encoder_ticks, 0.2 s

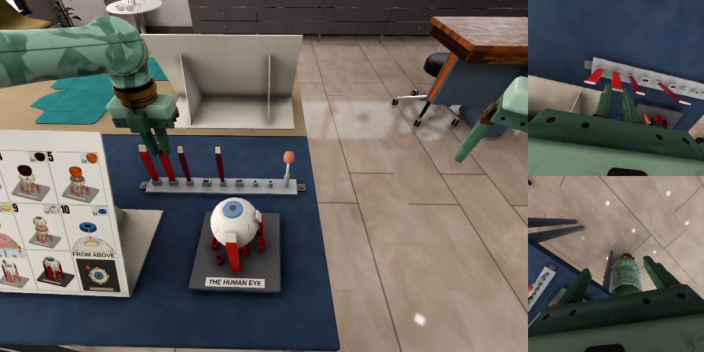R joints 143 65 -124 111 -108 108 -140, 455 -352 220, 1 -1 -100, -56 -83 0, 93. L joints 114 37 -110 82 131 -96 71, 581 241 128, -1 0 -100, 1 -100 -1, 16. Torso joints 257. Base. Camera 180 2 490, 67 2 -74, 3 -100 0
3674,2792,642,3306,815,3278,453,93,3345,2470,795,2977,3539,958,2861,16,257,0,0,2048

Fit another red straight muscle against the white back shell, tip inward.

3674,2793,641,3307,815,3278,453,93,3380,2470,806,2974,3583,907,2844,10,257,0,0,2048
